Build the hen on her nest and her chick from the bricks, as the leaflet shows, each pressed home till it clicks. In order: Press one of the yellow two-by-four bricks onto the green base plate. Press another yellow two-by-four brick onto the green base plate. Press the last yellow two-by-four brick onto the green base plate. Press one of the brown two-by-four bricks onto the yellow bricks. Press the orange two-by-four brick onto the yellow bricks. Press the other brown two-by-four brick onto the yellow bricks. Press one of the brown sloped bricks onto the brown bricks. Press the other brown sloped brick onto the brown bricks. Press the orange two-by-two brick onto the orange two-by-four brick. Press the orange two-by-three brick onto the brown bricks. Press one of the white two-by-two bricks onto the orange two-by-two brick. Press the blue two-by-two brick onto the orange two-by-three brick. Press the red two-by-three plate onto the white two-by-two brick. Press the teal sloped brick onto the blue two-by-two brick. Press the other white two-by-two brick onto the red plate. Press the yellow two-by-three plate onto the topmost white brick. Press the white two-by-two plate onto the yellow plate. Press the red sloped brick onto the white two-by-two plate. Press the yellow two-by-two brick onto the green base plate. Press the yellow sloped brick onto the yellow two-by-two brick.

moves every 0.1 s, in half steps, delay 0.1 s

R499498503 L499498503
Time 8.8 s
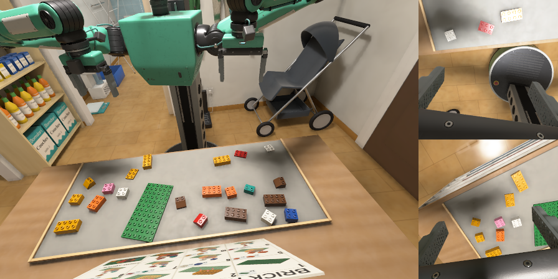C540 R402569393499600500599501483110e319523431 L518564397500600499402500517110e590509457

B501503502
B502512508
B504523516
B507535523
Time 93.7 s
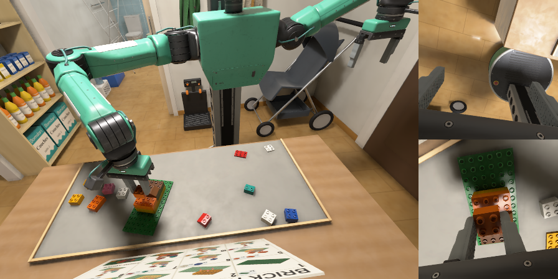C540 R439617332500600500401500515030e382549404 L626564413500600500402500483110e672510495

hold
hold
hold
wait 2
R501498502
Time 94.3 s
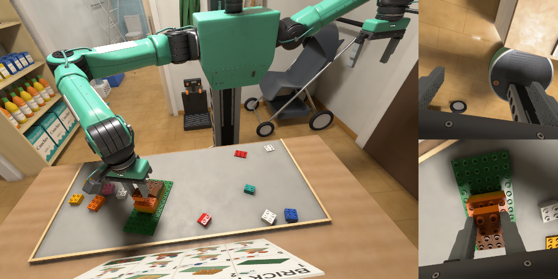C540 R438620332500600500401500516030e382549404 L626564413500600500402500483110e672510495

hold
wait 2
R503510501
R504522500
R504528502
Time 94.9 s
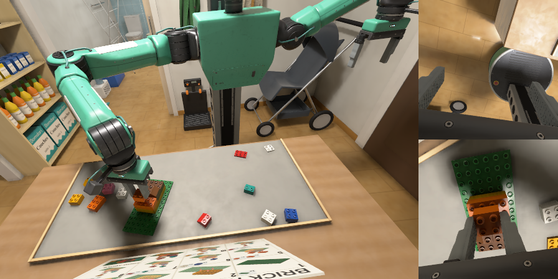C540 R439621331500600500401500516030e382550404 L626564413500600500402500483110e672510495

R500524504
R502518506
R500510504
R496504505
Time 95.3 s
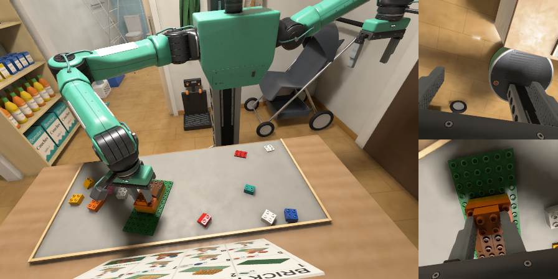C540 R439626332500600500401500516030e383551403 L626564413500600500402500483110e672510495

R493502504
R499500503
R504500502
R500500504
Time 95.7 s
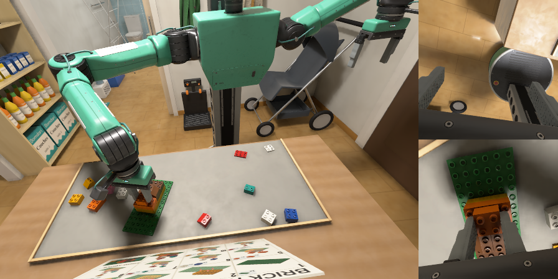C540 R439627332500600500401500516030e382552403 L626564413500600500402500483110e672510495

R496502505
R498512504
R499522503
R501522502
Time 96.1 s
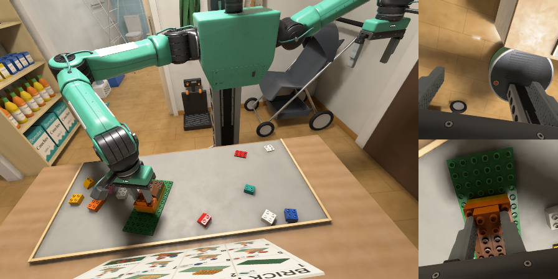C540 R439627332500600500401501516030e382552404 L626564414500600500402500483110e672510495

hold
hold
R499508503
R499502503500500500512
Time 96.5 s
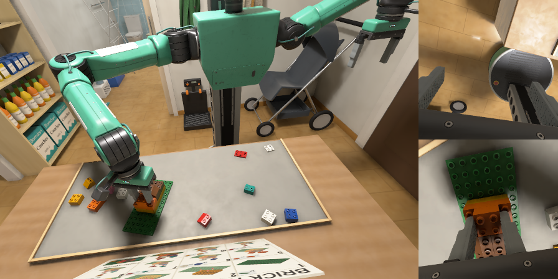C540 R439627332500600500401500516030e383552403 L626564414500600499402500483110e672509495

R499500503
hold
hold
R499492503
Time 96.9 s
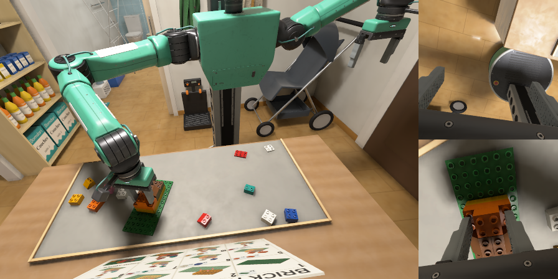C540 R439628332500600500401500516042e383552403 L626564413500600500402500483110e672510495

R499476503
R492458503500502500508e498484504
R464452506500504500500e483482522
R429456512500506500500e471488540
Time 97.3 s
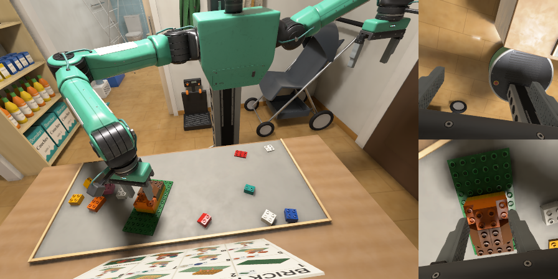C540 R437622332500600500401500517050e382551404 L626564413500600500402500483110e672510495

R398474515500508500500
R380494517500508500500
R379512515500508500500
R388522514500508500500
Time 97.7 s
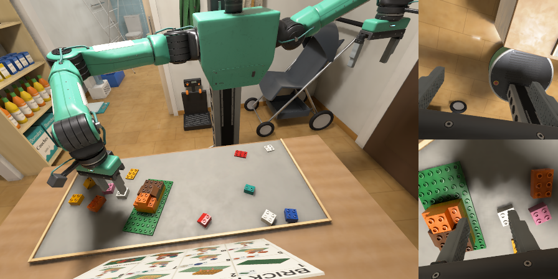C540 R415618335500600500403500523050e374550415 L626564414500600499402500483110e672510495

R406532512500508500500
R425536512500506500500
R449536509500504500500
R471534507
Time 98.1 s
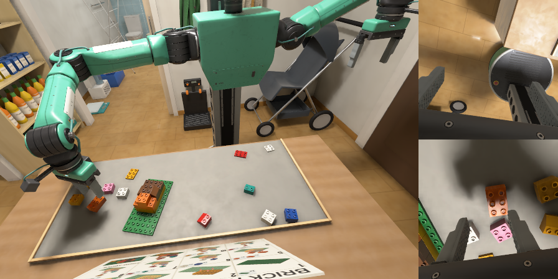C540 R397625337501600500404500527050e369553424 L626564413500600500402500483110e672510495

R488522503
hold
hold
hold
hold
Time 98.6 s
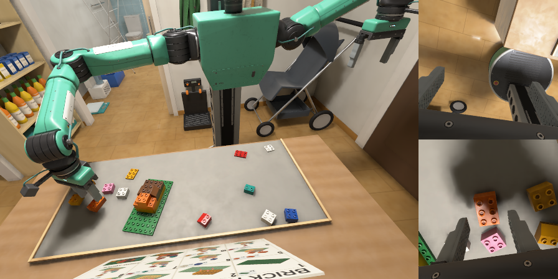C540 R394630338501600500404500528050e369554425 L626564413500600500402500483110e672510495

R501510502498502501500
R503522501500504500500
R503532501
R503536501e505500485
